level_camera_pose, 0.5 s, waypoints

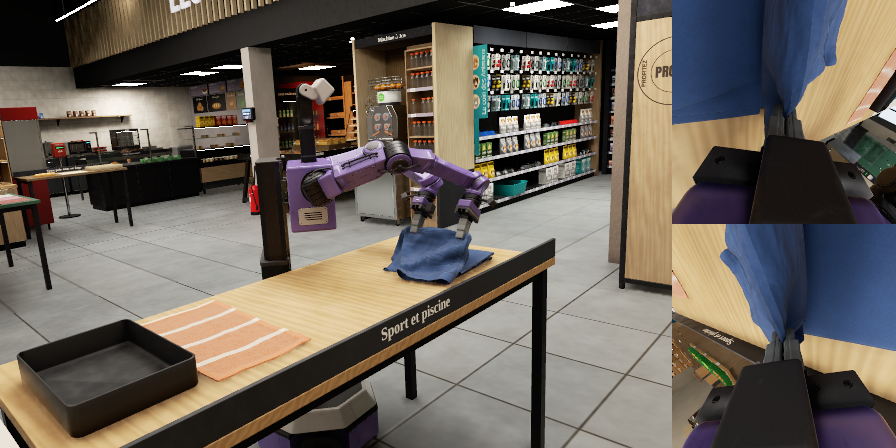R 409 441 1783, -39 81 -43, 54 58 61, 7. L 268 441 1909, -38 81 -44, -54 -58 -61, 6. Base. Camera 1361, -1 20 98, 100 7 0
R602610696461581457554558561007 L567610727462581456446442439006 B500500500

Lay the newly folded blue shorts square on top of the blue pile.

R616618711475593472561537570007 L581618743475593472439463431006
